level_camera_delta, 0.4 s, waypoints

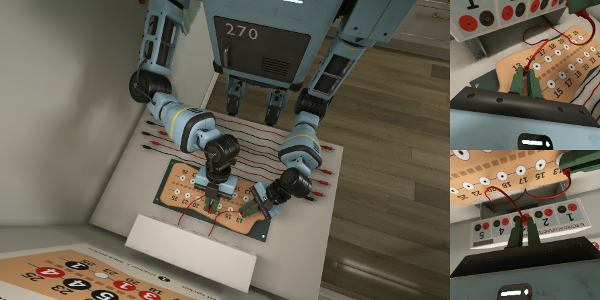R -74 682 51, -21 74 -64, 95 -1 -31, 11. L 30 769 44, -71 60 -36, -45 0 89, 11. Base. Camera 836, -4 94 33, 100 5 0

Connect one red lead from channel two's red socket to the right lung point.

R500500500500500500490 L501512501501500498489
